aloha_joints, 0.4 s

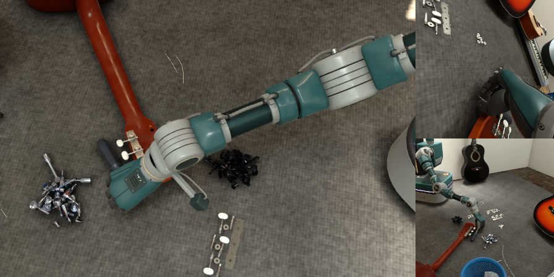R joints 40 26 -8 44 18 -53 -11, 657 -420 29, -13 -20 -97, 99 -7 -12, 17, tips 15 31 124, 21 63 126, 4 63 125, -13 64 122, -28 66 109. Torso joints 9. Camera 823 -87 1004, -34 -33 -88, -80 60 8
[0.690, 0.446, -0.138, 0.771, 0.322, -0.928, -0.199, 0.18, 0.015, 0.031, 0.124, 0.021, 0.063, 0.126, 0.004, 0.063, 0.125, -0.013, 0.064, 0.122, -0.028, 0.066, 0.109, 0.009]

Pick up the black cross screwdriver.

[0.698, 0.439, -0.140, 0.734, 0.322, -0.899, -0.207, 0.18, 0.015, 0.030, 0.125, 0.021, 0.063, 0.126, 0.004, 0.063, 0.125, -0.013, 0.064, 0.122, -0.028, 0.066, 0.109, 0.009]
